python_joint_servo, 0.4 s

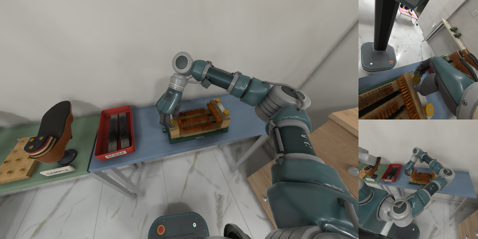R joints 87 32 -80 90 123 -91 -77, 464 -15 918, 0 -1 -100, -73 68 0, 21, tips 14 28 124, 24 64 125, 6 65 124, -10 40 62, -21 39 56. Torso joints 581. Base. Camera 133 -11 1300, 66 -7 -75, -11 -99 0
arm.servo_j([1.515, 0.556, -1.391, 1.565, 2.148, -1.588, -1.335])
arm.gripper.move(0.021)
arm.move_thumb(0.014, 0.028, 0.124)
arm.move_index(0.024, 0.064, 0.125)
arm.move_middle(0.006, 0.065, 0.124)
arm.move_ring(-0.010, 0.040, 0.062)
arm.move_little(-0.021, 0.039, 0.056)
torso.move(0.581)
base.move(0.000, 0.000, 0.000)

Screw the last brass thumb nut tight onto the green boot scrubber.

arm.servo_j([1.526, 0.787, -1.415, 1.896, 1.880, -1.121, -0.504])
arm.gripper.move(0.006)
arm.move_thumb(0.017, 0.050, 0.117)
arm.move_index(0.022, 0.055, 0.122)
arm.move_middle(0.005, 0.055, 0.121)
arm.move_ring(-0.010, 0.040, 0.058)
arm.move_little(-0.021, 0.039, 0.053)
